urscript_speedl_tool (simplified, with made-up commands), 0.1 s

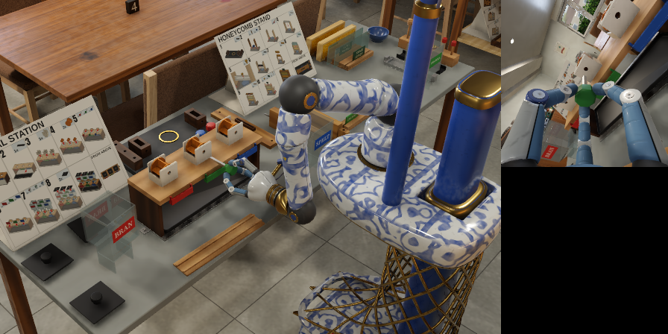R -35 1154 1453, -73 1 68, 0 100 -1, 27, tips 0 -20 146, 19 11 146, -20 11 146. Base. Camera 1342, 1 62 79, 100 -1 0

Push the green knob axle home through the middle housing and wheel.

speedl(in_tool([0.003, -0.004, 0.074, 0.00, 0.00, 0.00]), a=5)
rq_move(234)
set_thumb([0.000, 0.000, 0.000])
set_index([0.000, 0.000, 0.000])
set_middle([0.000, 0.000, 0.000])
set_base([0.000, 0.000, 0.00])
